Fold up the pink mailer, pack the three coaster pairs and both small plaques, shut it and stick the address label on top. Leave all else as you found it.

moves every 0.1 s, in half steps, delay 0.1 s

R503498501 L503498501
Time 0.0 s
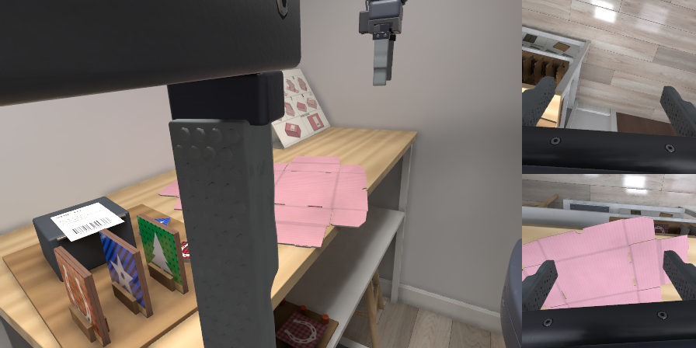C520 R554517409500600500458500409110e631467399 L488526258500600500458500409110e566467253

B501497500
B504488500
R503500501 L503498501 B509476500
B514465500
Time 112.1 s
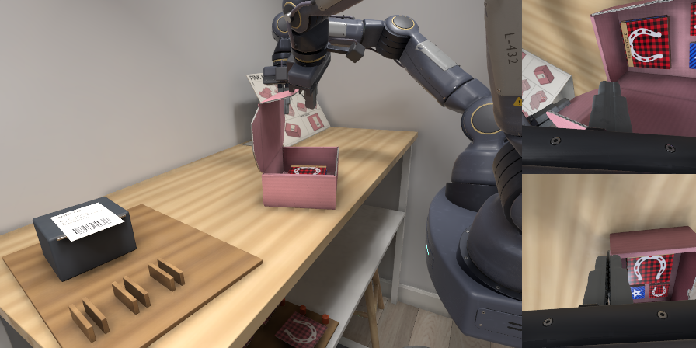C520 R512541486495598481597500474002e592494494 L523529435512581558444553437000e552471331

L481496430488544521500
L482496428489544522500
L481494430490542521500
L478494430489542522500
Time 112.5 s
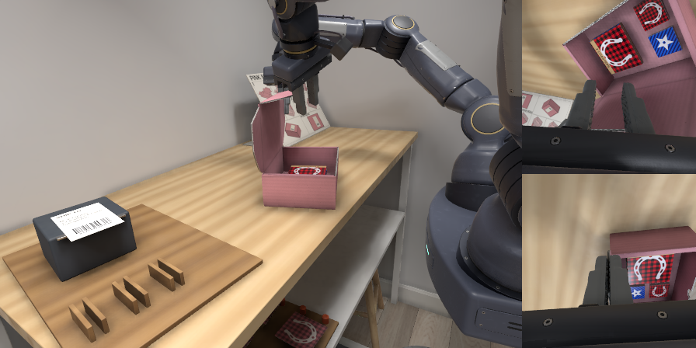C520 R512541486495598481597500474002e592494494 L520529422515586549422541452033e553471329

L473494436488542521500
L465492439488542521500
L455488449489542520500
L447486454489544522500
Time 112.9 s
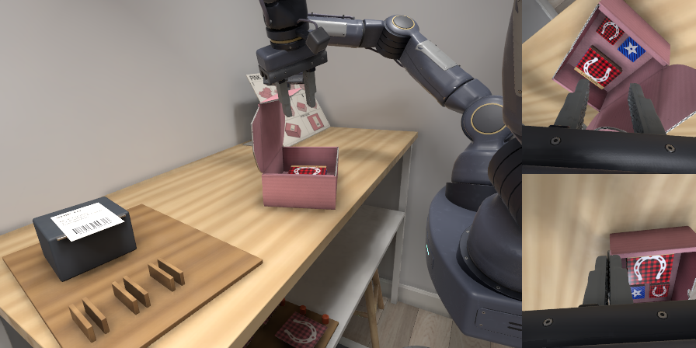C520 R512541486495598481597500474002e592494494 L514527409515592537406525476040e554471326

L442486462489542522500
L443486466488542521500
L439492471489542520500
L438500480489542520500
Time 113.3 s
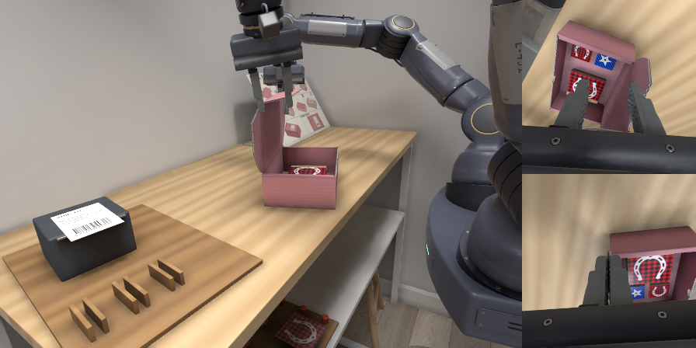C520 R512541486495598481597500474002e592494494 L500524401510597524401508509040e547474329

L444516500492532517500
L454528517494520512500
L473522516497510507500
hold
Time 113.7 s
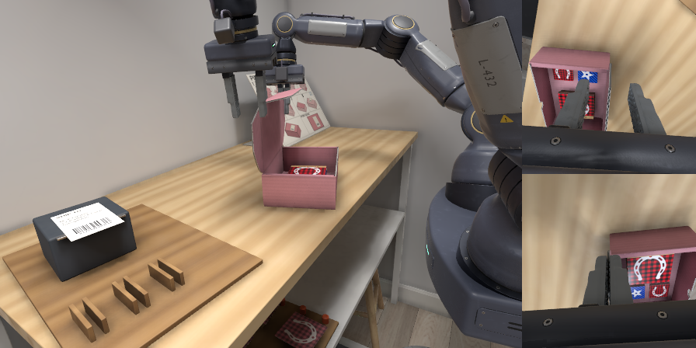C520 R512541486495598481597500474002e593494494 L489529402505598518403500526040e539478333

hold
hold
L502500499
hold
hold
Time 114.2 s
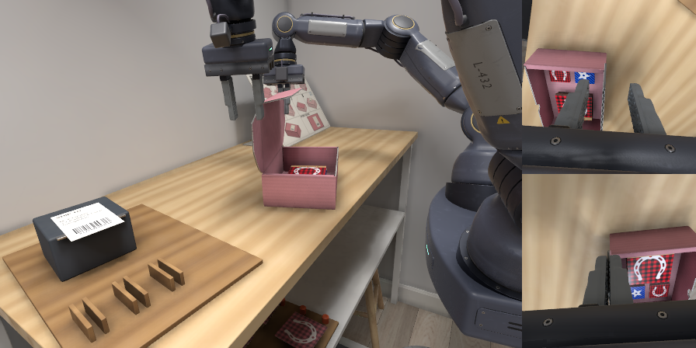C520 R512541486495598481597500474002e593494494 L489529402505598519403500526040e539478333

L503500501
hold
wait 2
L502522503
L503546508
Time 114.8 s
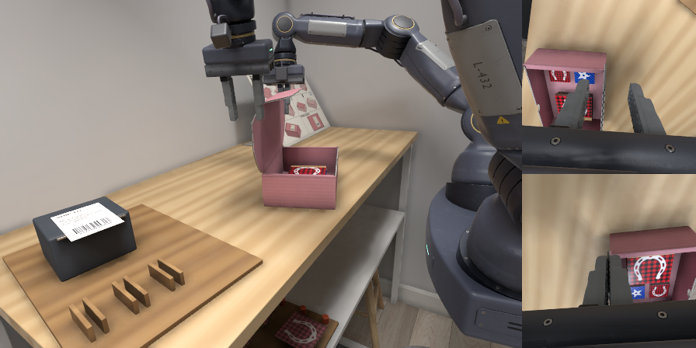C520 R512541486495598481597500474002e593494494 L489529402505598519403500526040e539478333

L504560509
L506554508
L505534507e487512499
hold
